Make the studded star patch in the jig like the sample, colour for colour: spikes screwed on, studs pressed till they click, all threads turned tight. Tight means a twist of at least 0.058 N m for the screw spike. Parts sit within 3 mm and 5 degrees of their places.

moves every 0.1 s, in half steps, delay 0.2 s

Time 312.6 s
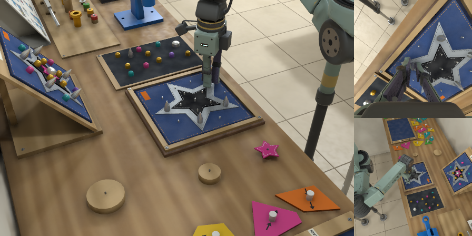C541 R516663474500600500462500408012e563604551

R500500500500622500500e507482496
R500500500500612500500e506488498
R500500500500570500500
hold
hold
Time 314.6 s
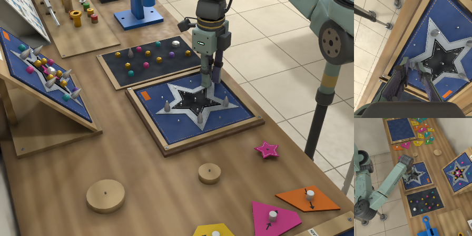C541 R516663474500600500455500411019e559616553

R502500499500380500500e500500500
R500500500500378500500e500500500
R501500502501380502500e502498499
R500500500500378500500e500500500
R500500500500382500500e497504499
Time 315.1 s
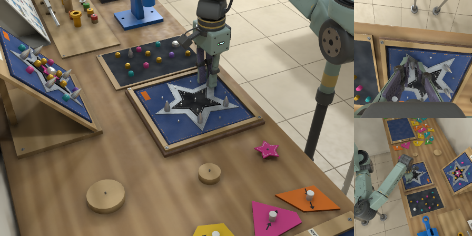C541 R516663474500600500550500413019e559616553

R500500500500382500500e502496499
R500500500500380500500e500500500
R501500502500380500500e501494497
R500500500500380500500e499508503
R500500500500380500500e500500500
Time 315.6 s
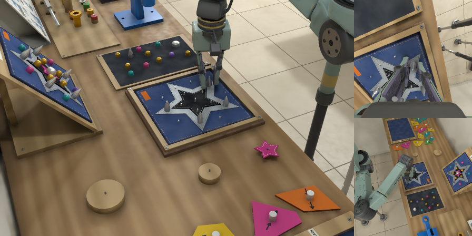C541 R516663474500600500600500507019e559616553

R500500500500378500500e500500500
R499500503500378500500e502496499
R498500501500380500500e499506503
R498500501500380500500e498502501
R499500498500378500500
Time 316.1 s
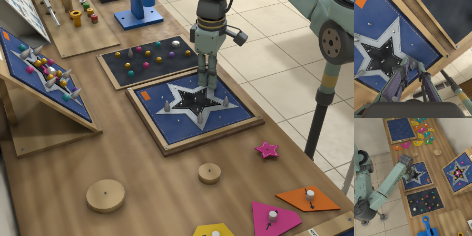C541 R516663474500600500527500596019e559616553

R500500500501382502500e485538500
R500500500501386502489
R500500500500428500500
hold
hold
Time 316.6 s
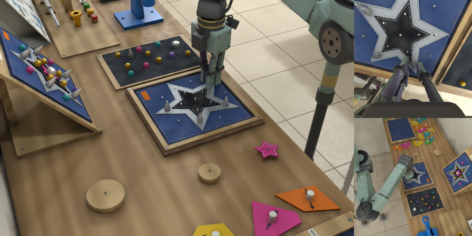C541 R516663474500600500427500569018e556623553

hold
hold
R500500500500508500492
R500500500500548500500
R500502500500594500500
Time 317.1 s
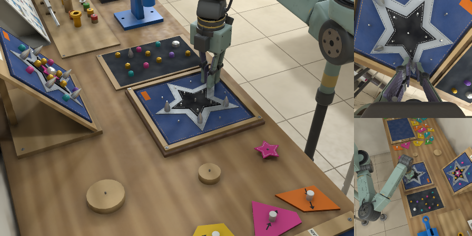C541 R516662474500600500420500560012e555625553

R500502500500616500500e521448500
R500502500500620500500
R500502500500620500500
R500502500500620500500e523442493
R500502500500620500500
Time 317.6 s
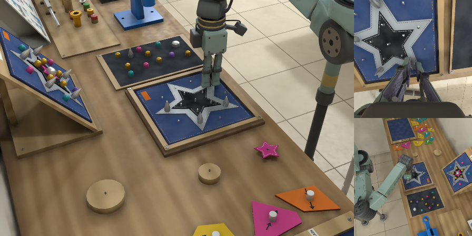C541 R516663474500600500487500599012e560615553

R500502500500620500500e513470494
R500502500500620500500e505486496
R500502500500618500500e500498500
R500502500500618500500e500500500
R500502500500622500500e500500500
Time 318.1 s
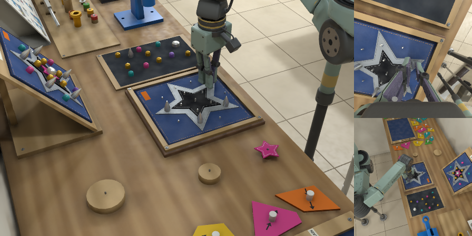C541 R516663474500600500577500564012e564604551

R500502500500620500500e497510503
R500502500500620500500e498504501
R500502500500620500500e502498499
R500502500500618500500e500500500
R500502500500620500500e502496499
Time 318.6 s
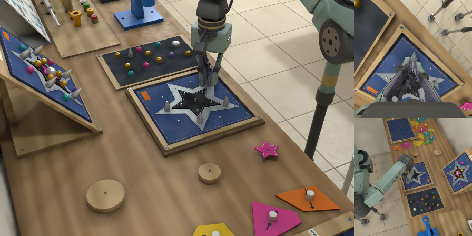C541 R516663474500600500592500460012e563604551

R500502500500622500500e498502501
R500502500500622500500e499506503
R500502500500620500500e501502502
R498502501500618500500e499504503
R498502501500622500500e502496499
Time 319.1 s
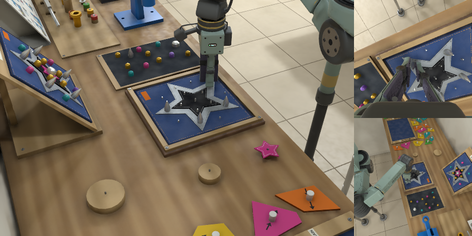C541 R516663474500600500504500400012e563604551

R500502500500620500500e500502500
R500502500500622500500e502498499
R500502500500620500500e503498501
R500502500500612500500
R500502500500570500500
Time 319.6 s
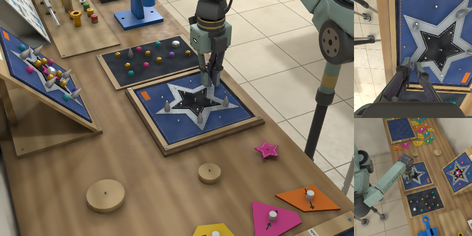C541 R516663474500600500407500462012e564603551

R500502500500526500500e504492499
hold
hold
R500502500500498500510
R500502500500498500507
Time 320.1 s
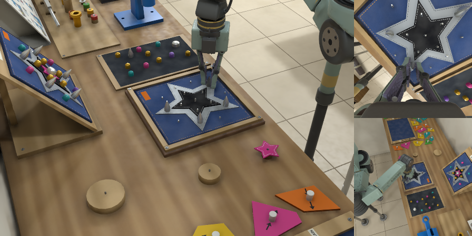C541 R516663474500600500401500516012e565600550

hold
hold
R500500500500492500500
R500498500500450500500
R500498500500404500500
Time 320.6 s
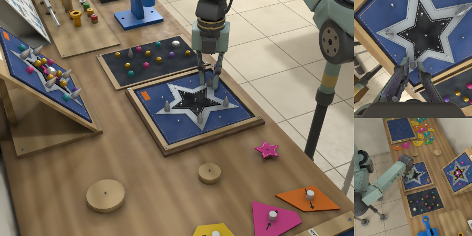C541 R516663474500600500401500515019e565600550

R500500500500384500500e476558511
R499500498500380500500
R499500498500378500500
R500500500500380500500e486534502
R500502500500382500500e492518500
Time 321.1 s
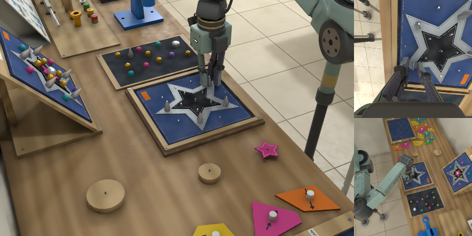C541 R516663474500600500421500439019e561612552

R500500500500380500500e499496498
R502500499500378500500e498504501
R503500501501380502500e503502501
R500500500501380502500e500502500
R500500500500378500500e501492497
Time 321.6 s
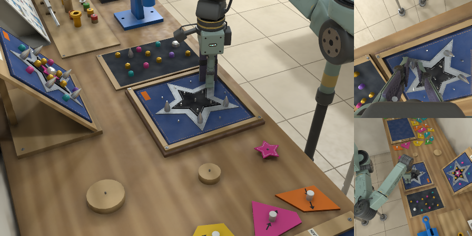C541 R516663474500600500508500400019e558616553

R500500500500380500500e501504502
R501500502500382500500e503500501
R501500502500380500500e502498499
R500500500500380500500e500500500
R500500500500380500500e502494499
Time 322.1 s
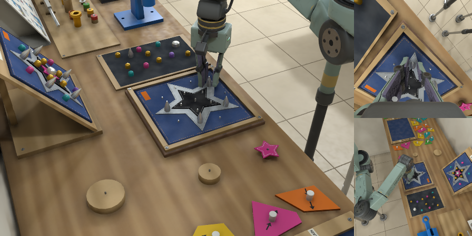C541 R516663474500600500596500474019e559617553

R500500500500378500500e497502499
R500500500500380500500e500500500
R498500501500380500500e498506501
R499500503500378500500e502494499
R500500500500380500500e498504501
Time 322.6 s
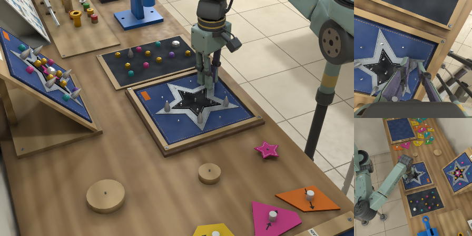C541 R516663474500600500566500575019e559616553

R500500500501380502500e503498501
R499500498500382500500e494512500
R500500500500378500500
R500500500500388500489
R498500501500430500500
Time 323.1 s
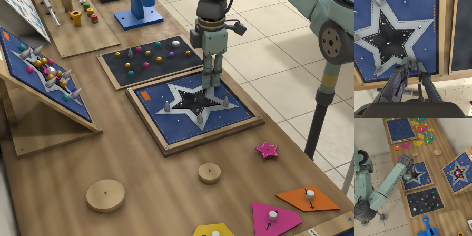C541 R516663474500600500472500596019e558617553

R499500498500472500500
hold
hold
hold
R500500500500510500492
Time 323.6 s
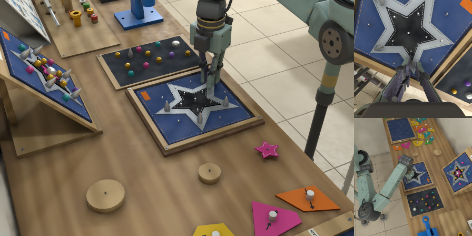C541 R516663474500600500419500559012e555625552

R500502500500550500500e513470502
R500502500500594500500
R500502500500614500500
R500502500500620500500
R500502500500622500500
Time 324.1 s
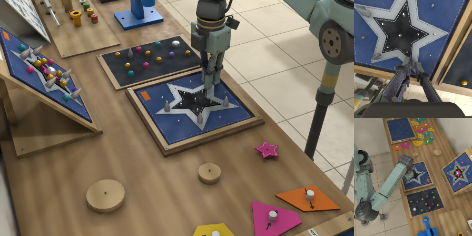C541 R516663474500600500445500584012e558619553

R500502500500620500500e523444493
R500502500500618500500
R500502500500618500500e511474495
R500502500500618500500e501496497
R500502500500622500500e499496498
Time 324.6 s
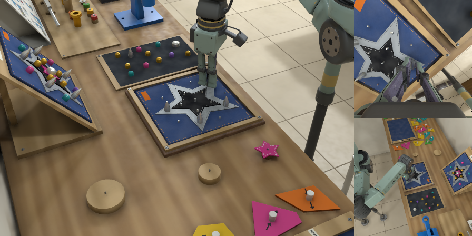C541 R516663474500600500542500591012e564605551

R500502500500620500500e498502501
R500502500500622500500e498504501
R500502500500620500500e498504501
R500502500500618500500e498504501
R500502500500622500500e502496499
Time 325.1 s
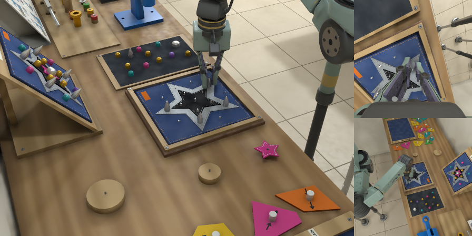C541 R516663474500600500600500492012e564604551

R500502500500620500500e498502501
R500502500500620500500e502496499
R500502500500618500500e500500500
R500502500500620500500e497510503
R500502500500620500500e498502501
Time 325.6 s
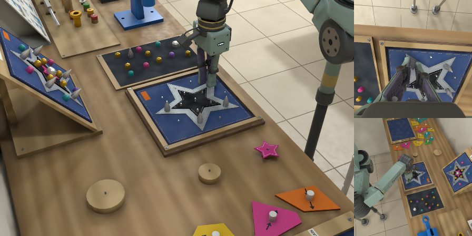C541 R516663474500600500537500407012e564604551

R500502500500622500500e499504503
R500502500500622500500e503498501
R500502500500620500500e503498501
R500502500500620500500e501502502
R500502500498622501500e504496501
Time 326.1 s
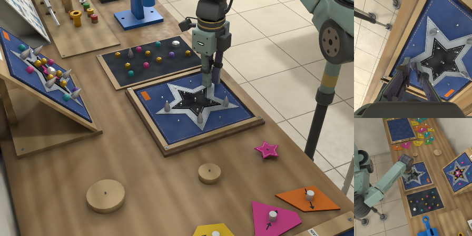C541 R516663474500600500441500419012e563604551

R500502500498610501500
R500502500500570500500
R500502500500528500500
hold
hold
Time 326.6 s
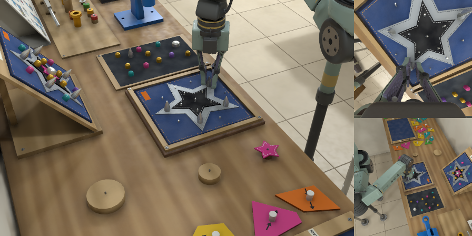C541 R516663474500600500401500513012e565600550

R500502500500498500510
R500502500500498500507
hold
hold
R500500500500492500500
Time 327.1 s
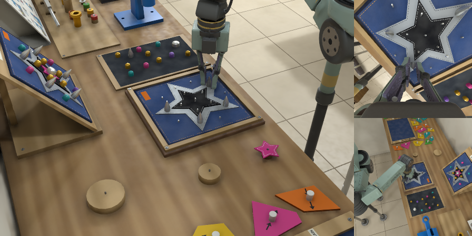C541 R516663474500600500401500515017e566599550

R500498500500450500500e487530506
R500498500500406500500
R499500498500386500500
R499500498500380500500
R500500500500378500500e475560506
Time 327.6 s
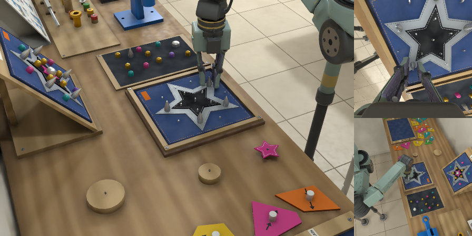C541 R516663474500600500402500480019e564605551

R500500500500378500500e480548504
R500502500501380502500e491518499
R502500499501380502500e502496499
R502500499502382499500e501496502
R500500500502378499500e497498499
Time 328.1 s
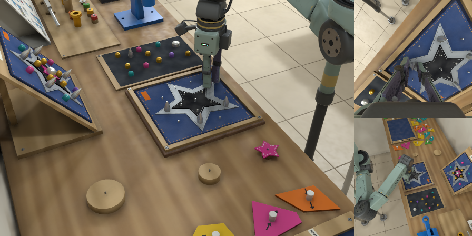C541 R516663474500600500476500403019e559617553

R500500500500378500500e498506501
R501500502500380500500e504494501
R501500502500380500500e503498501
R500500500500378500500e503496501
R500500500500378500500e498508501
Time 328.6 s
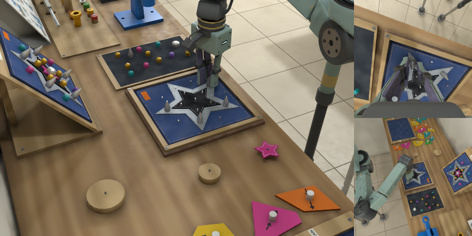C541 R516663474500600500576500435019e559616553

R500500500500380500500e500500500
R500500500500380500500e503498501
R500500500500378500500e500500500
R500500500500380500500e497504499
R498500501500380500500e501502502
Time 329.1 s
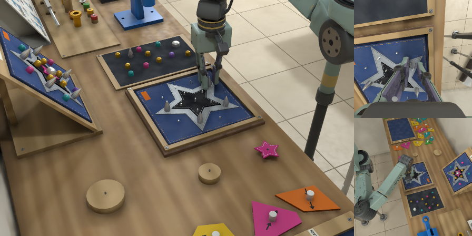C541 R516663474500600500592500539019e559616553

R498500501500382500500e504492501
R500500500500382500500e501502502
R500500500500380500500e500500500
R500500500500378500500e496508499
R500500500500380500500
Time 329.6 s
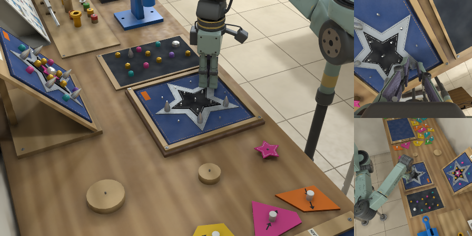C541 R516663474500600500506500600019e559616553

R500500500500386500489
R498502501501430502500
hold
R500500500500496500500
hold
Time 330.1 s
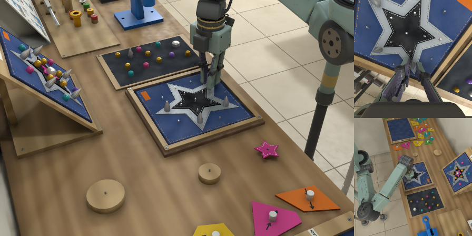C541 R516663474500600500421500561013e556624553

R500500500500500500495
R500500500500508500500e504486499
R500500500500550500500
R500500500500596500500
R502500499500616500500
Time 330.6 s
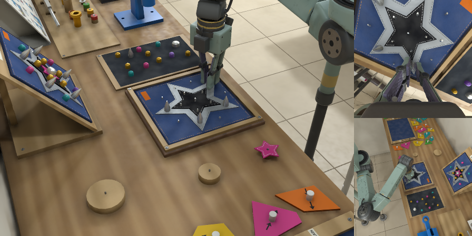C541 R516663474500600500421500561012e556623553

R502500499500620500500e522446497
R502500499500620500500
R500500500500620500500e525440492
R500500500499620498500e517458493
R500500500500620500500e509478495
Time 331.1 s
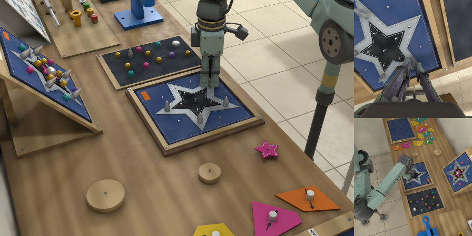C541 R516663474500600500498500600012e561610552

R500500500500620500500e500500500
R500500500500620500500e502494499
R500500500500622500500e500500500
R500500500500620500500e502498499
R499500498500620500500e500498500
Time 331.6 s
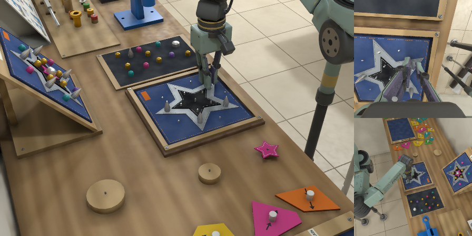C541 R516663474500600500593500536012e564604551

R499500498500622500500e497506503
R500500500500622500500e500500500
R500500500500620500500e500502500
R500500500500618500500e500502500
R499500498500620500500e500496500
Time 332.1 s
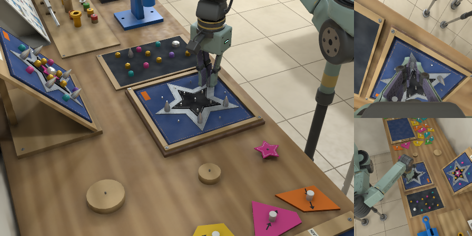C541 R516663474500600500573500432012e564604551

R500500500500622500500e500500500
R500500500500620500500e498504501
R498500501500622500500e498502501
R498500501500620500500e498502501
R500500500500620500500e502496499
